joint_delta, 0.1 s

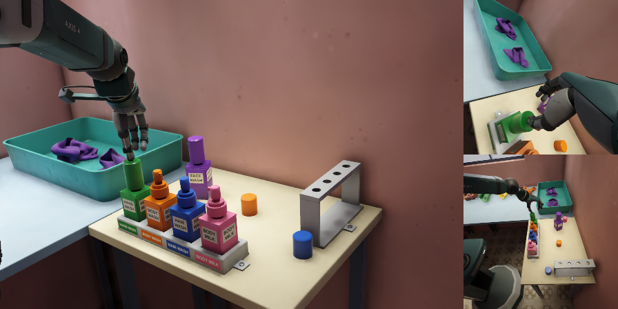R joints -33 14 98 31 0, 533 322 970, 0 0 -100, 84 54 0, 45, tips 15 17 124, 24 77 126, 6 77 125. Torso joints 470. Base. Camera 7 -395 1269, 71 61 -35, 63 -78 -7

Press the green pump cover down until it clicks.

R500507513479499499t500500501i500500500m500500500 T499 B500500500
